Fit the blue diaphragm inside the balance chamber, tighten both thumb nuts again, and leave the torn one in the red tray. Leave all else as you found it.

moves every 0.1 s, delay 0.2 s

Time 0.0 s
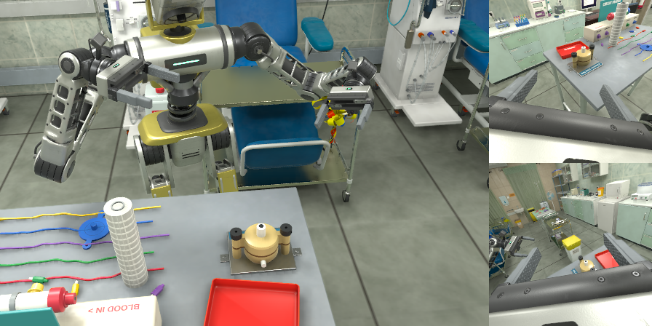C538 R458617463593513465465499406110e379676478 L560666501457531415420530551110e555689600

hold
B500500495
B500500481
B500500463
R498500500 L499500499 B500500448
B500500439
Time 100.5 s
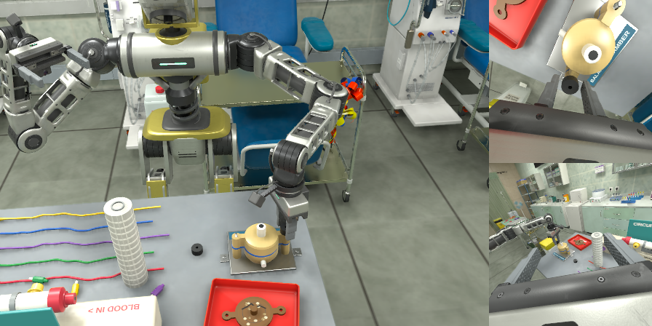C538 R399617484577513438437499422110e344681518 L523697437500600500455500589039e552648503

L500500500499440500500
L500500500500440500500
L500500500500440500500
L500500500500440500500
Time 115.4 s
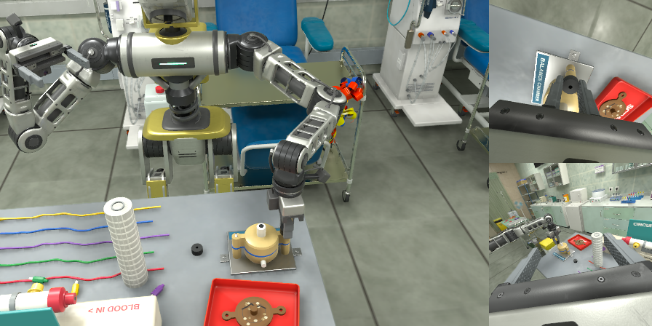C538 R399617484577513438437499422110e344681518 L523697437500600500499500400025e552651503

hold
L500500500500521500500
L500500500500539500500
L500500500500530500500
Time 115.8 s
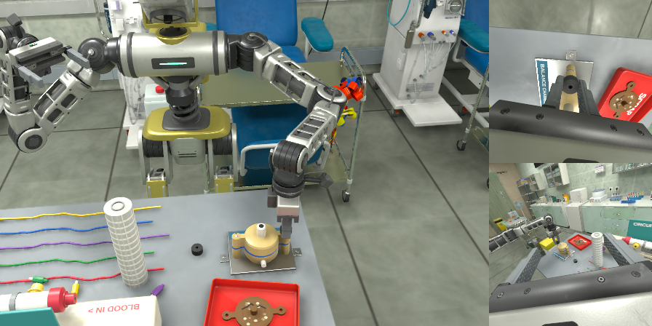C538 R399617484577513438437499422110e344681518 L523697437500600500491500400025e552651503

L500500500500511500500
L500500500500502500500
hold
L500500500500504500500
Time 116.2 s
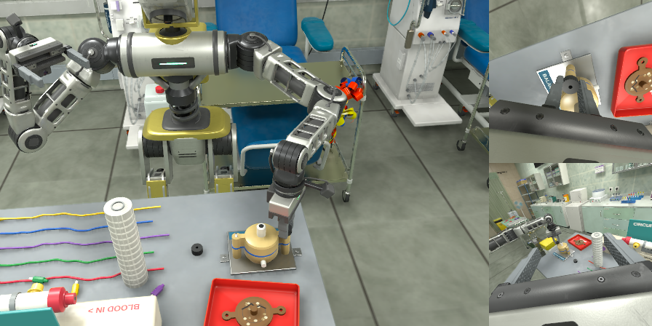C538 R399617484577513438437499422110e344681518 L523697437500600500457500410025e552651503

L500500500500523500500
L500500500500544500500
L500500500500554500500
L500500500500552500500
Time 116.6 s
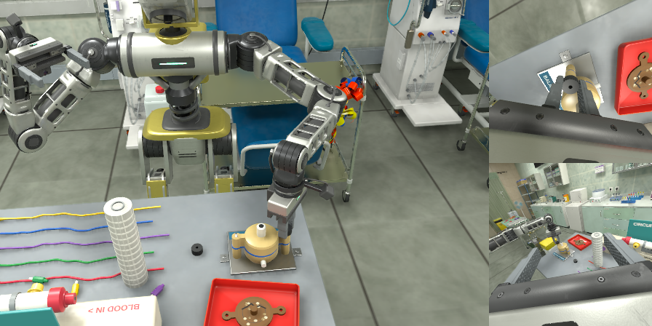C538 R399617484577513438437499422110e344681518 L523697437500600500445500417025e552650503

L500500500500533500500
L500500500500513500500
hold
hold
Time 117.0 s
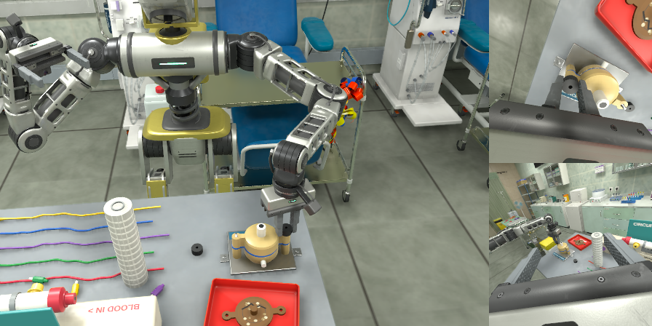C538 R399617484577513438437499422110e344681518 L523697437500600500405500469025e552650503

L500500500500523500500
L500500500500546500500
L500500500500556500500
L500500500500553500500
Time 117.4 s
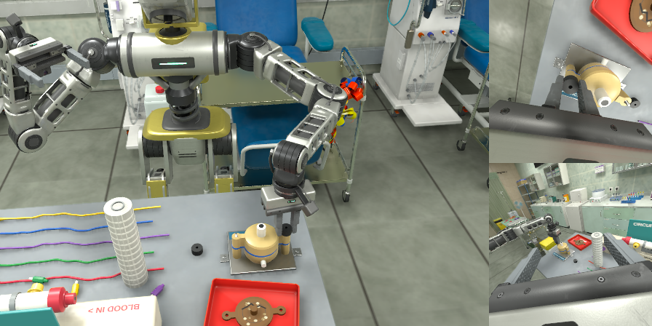C538 R399617484577513438437499422110e344681518 L523697437500600500400500494025e552649503

L500500500500534500500
L500500500500514500500
hold
hold
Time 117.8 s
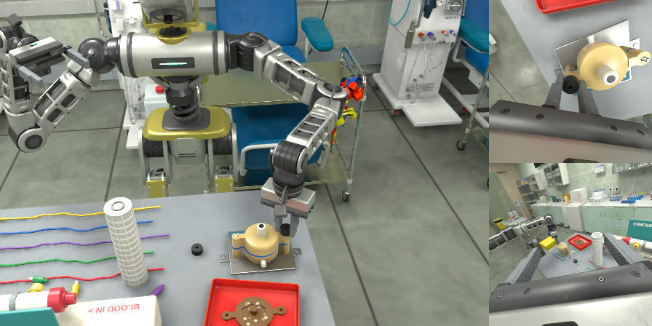C538 R399617484577513438437499422110e344681518 L523698437500600500413500550025e552648503

L500500500500523500500
L500500500500541500500
L500500500500532500500
hold
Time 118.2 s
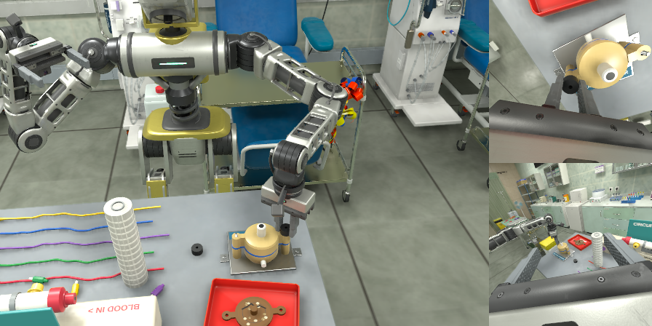C538 R399617484577513438437499422110e344681518 L523698437500600500426500567026e552648503

L500499500500504500500
hold
L500499500500506500500
L500499500500523500500
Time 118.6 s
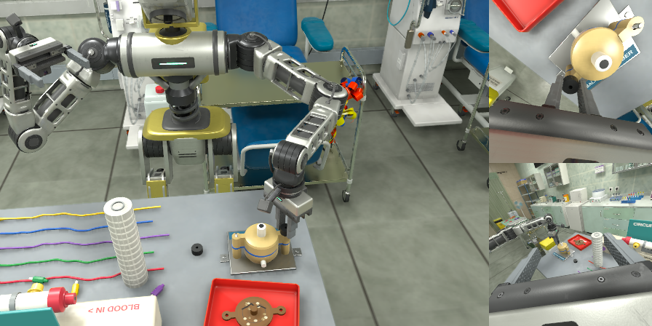C538 R399617484577513438437499422110e344681518 L523698437500600500439500579025e552648503

L500499500500539500500
L500499500500531500500
L500499500500514500500
hold
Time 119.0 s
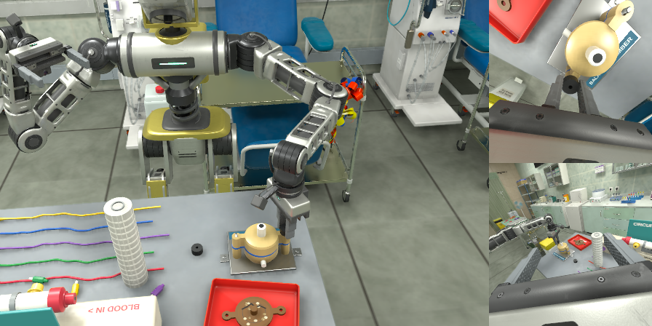C538 R399617484577513438437499422110e344681518 L523698437500600500469500595027e552648503

hold
hold
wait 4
L500499500500501500519
hold
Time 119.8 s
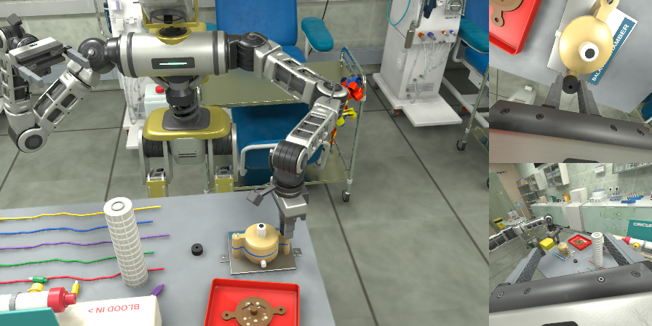C538 R399617484577513438437499422110e344681518 L523697437500600500474500596026e552648503

hold
L500500501500501500500
hold
hold
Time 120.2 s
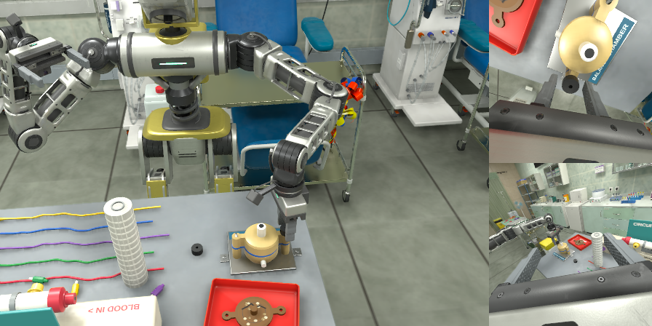C538 R399617484577513438437499422110e344681518 L523697437500600500475500597045e552647503

hold
hold
hold
L500501500
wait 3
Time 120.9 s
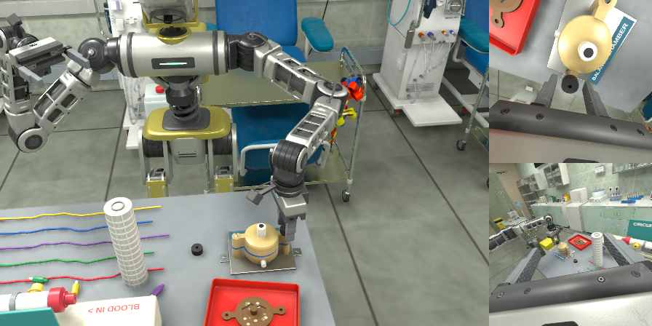C538 R399617484577513438437499422110e344681518 L523697437500600500475500597045e553648503

L500492500500495500500
L499484500500490500500
L492481500500482500500
L483485501500475500500
L468490501500472500500
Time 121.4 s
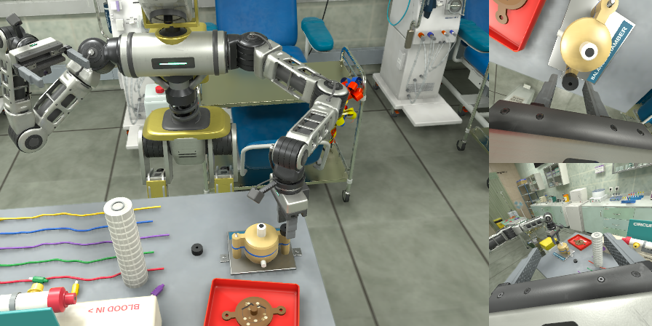C538 R399617484577513438437499422110e344681518 L523694437500600500468500595045e553646503

L454494502500471500500
L444497502500470500500
L441499502500470500500
L440503503500470500500
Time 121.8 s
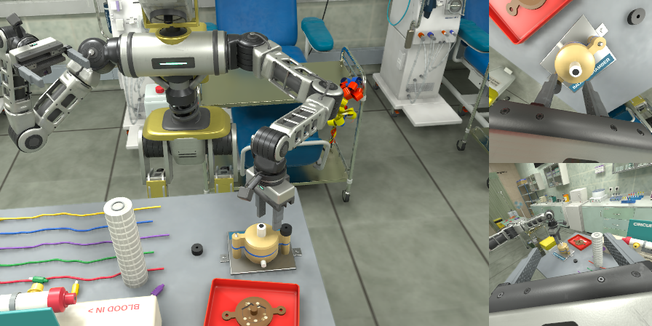C538 R399617484577513438437499422110e344681518 L507689438500600500430500571045e544646497

L441509503500470500500
L447519502500470500500
L455528502500470500500
L469535502500470501500
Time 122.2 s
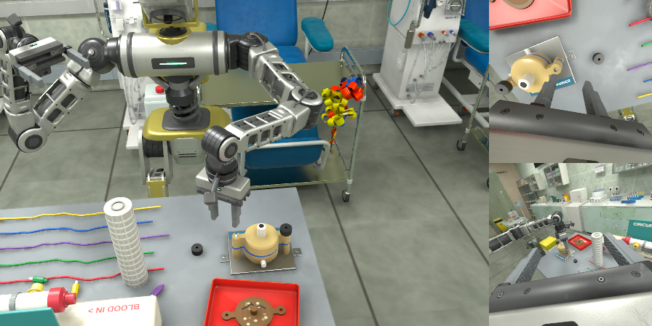C538 R399617484577513438437499422110e344681518 L485691439500600500408500540045e533647491

L482536501499472501500
L493528500500479500500
L497517500500486500500
L500508500
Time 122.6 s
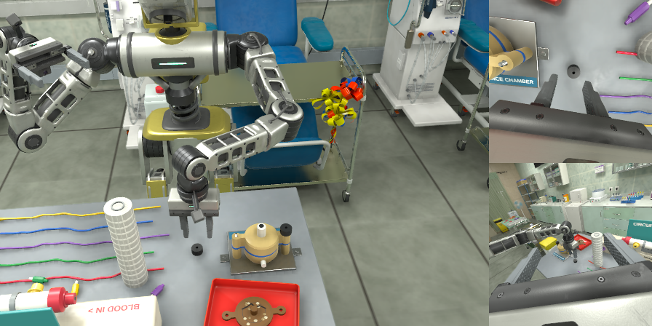C538 R399617484577514438437499422110e344681518 L470706440500600500400500494045e522655489

L500503500500498500500
hold
L500499500
L500500500
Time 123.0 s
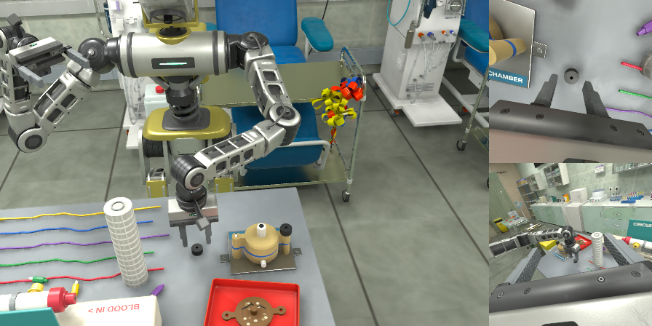C538 R399617484577513438437499422110e344681518 L470709440500600500401500484045e522656489

L500505499
L500510499
L500513499
L499513499
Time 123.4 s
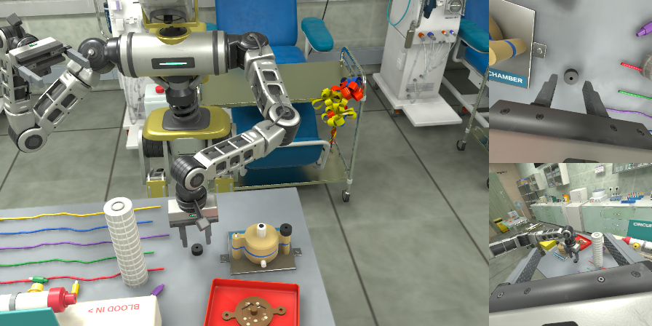C538 R399617484577513438437499422110e344681518 L470710439500600500401500484045e522657489

L499510499
L500507499
hold
hold
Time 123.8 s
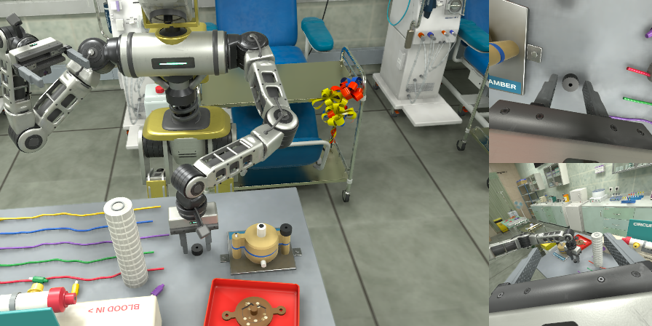C538 R399617484577513438437499422110e344681518 L469715439500600500401500485045e521659489

L500500500500500500460
L500500500500500500460
L500500500500500500460
hold
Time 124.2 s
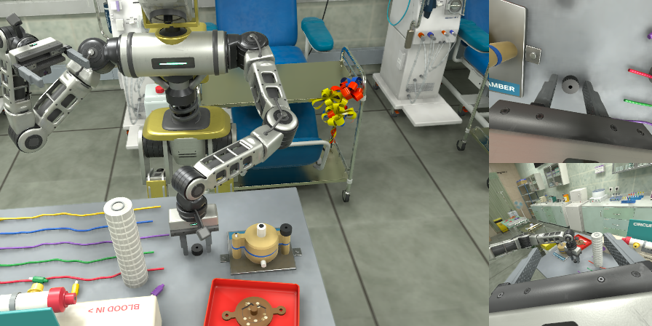C538 R399617484577513438437499422110e344681518 L469716439500600500401500485027e521659490

hold
hold
L500490500500491500500
L500478500500479500500
L502464500499464500500
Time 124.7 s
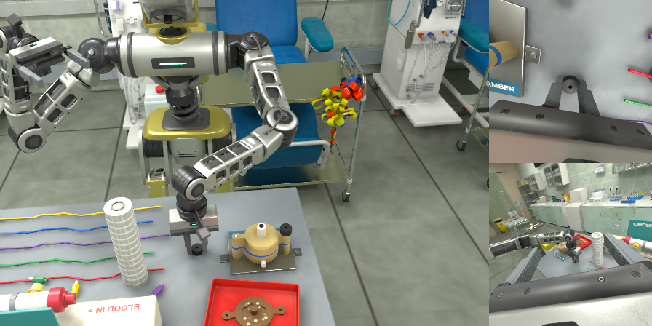C538 R399617484577513438437499422110e344681518 L469714439500600500402500480026e521659489

L506456500500452500500
L514453497500445500500
L524459495501443500500
L536473494501443500500
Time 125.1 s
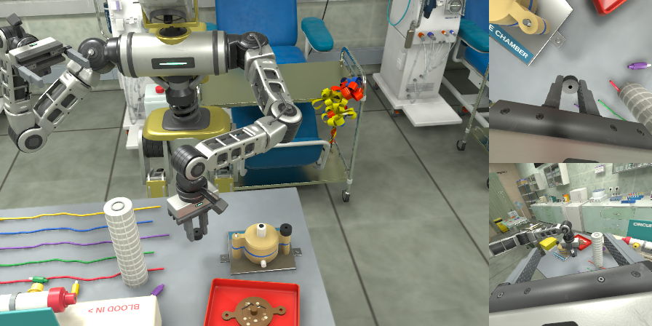C538 R399617484577513438437499422110e344681518 L472697438500600499434500425026e523652489

L544488492500444500500
L542501492500444500500
L534508494500447500500
L520509497500458500500
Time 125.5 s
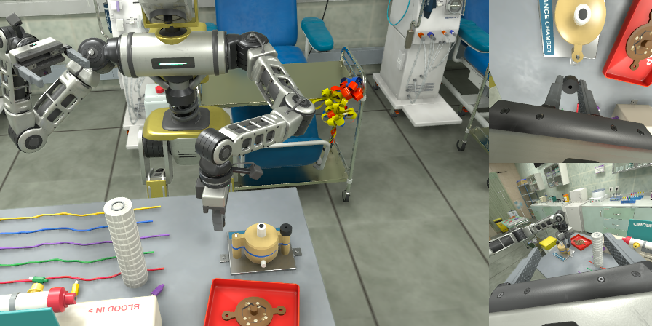C538 R399617484577513438437499422110e344681518 L489690435500600500512500401026e532651491

L508508499500472500500
L501505499500486500500
L499502499500495500500
L499500500
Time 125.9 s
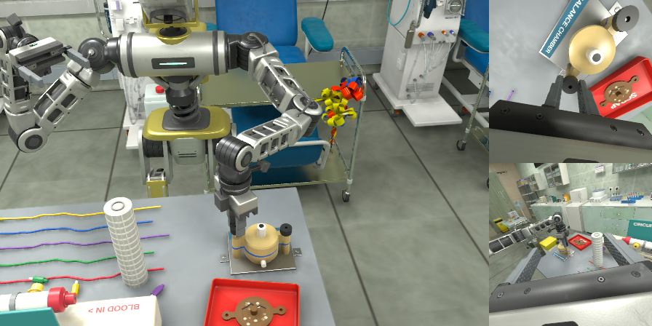C538 R399617484577513438437499422110e344681518 L494693434500600500554500416026e535653493

hold
L500500500500500500500
L500501500500496500500
L500502500500491500500
L500503501
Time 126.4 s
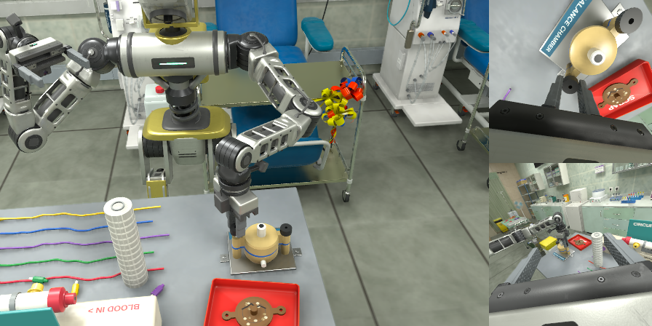C538 R399617484577513438437499422110e344681518 L494693434500600500555500417026e535653493

L500504501
L500504500
L500504500
L500505500
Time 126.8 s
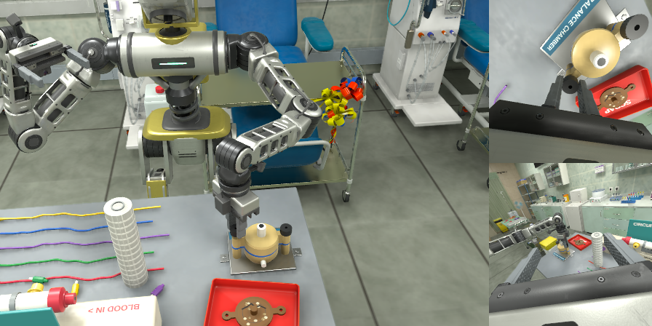C538 R399617484577513438437499422110e344681518 L494695435500600500562500421026e535654493

L500504500
hold
hold
L500501500500524500500
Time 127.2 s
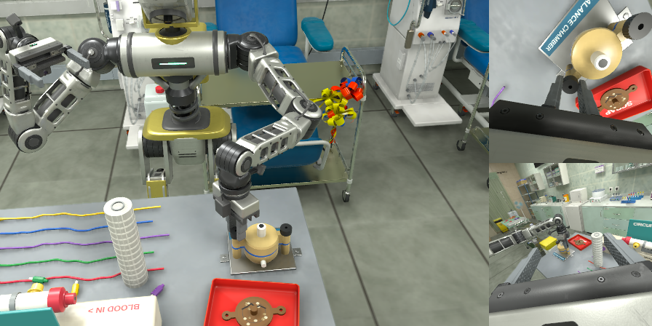C538 R399617484577513438437499422110e344681518 L494696434500600500562500421026e535654493

L500501500500549499500
L500501501500560499500
L500501501500561500500
L500501501500561499500
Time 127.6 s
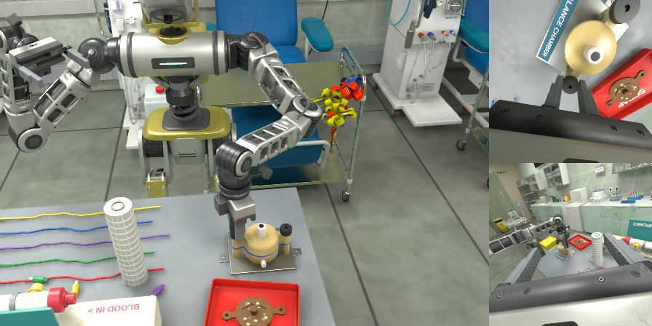C538 R399617484577513438437499422110e344681518 L494696434500600500531500405026e535653493

L500501501500560499500
L500501502500561500500
L500501502500561500500
L500501502500561500500
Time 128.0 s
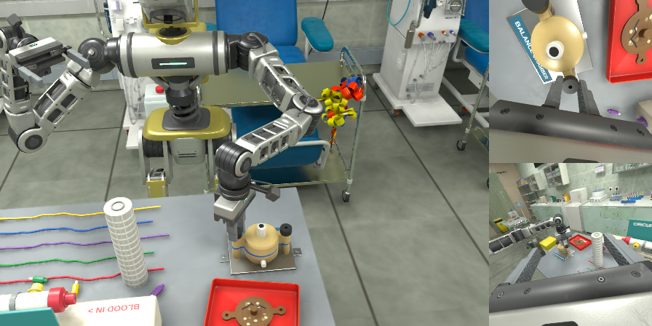C538 R399617484577513438437499422110e344681518 L494696434500600500446500416026e536651493

L500501502500561500500
L501501502500561500500
L501501503500560500500
L501501503500560499500
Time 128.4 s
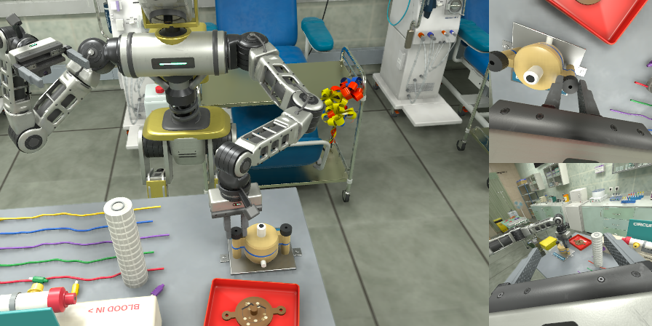C538 R399617484577513438437499422110e344681518 L494696434500600500400500502026e536649493

L502502503500561499500
L502502502500561499500
L502502502500561499500
L502502502500560499500
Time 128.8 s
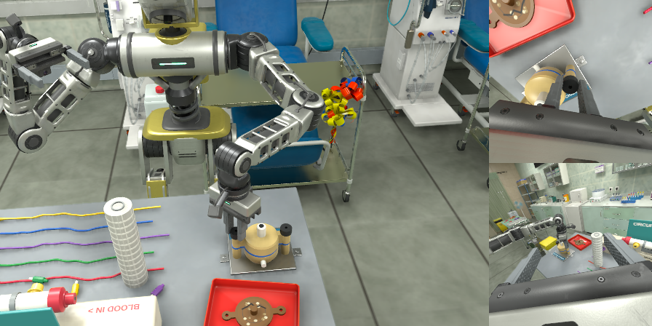C538 R399617484577513438437499422110e344681518 L494696434499600499430500572026e536648493

L502502502500560499500
L503502501500561499500
L503502501499561499500
L503502501499560499500
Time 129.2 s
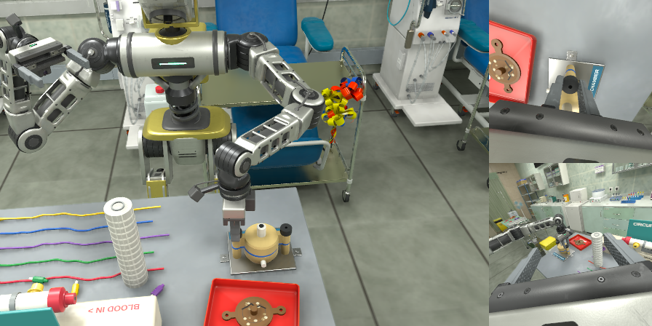C538 R398617484577513438437499422110e344681518 L494696434499600500523500597026e537646493

L502502501500560499500
L502502500500561499500
L502502500500561500500
L502502500500560500500
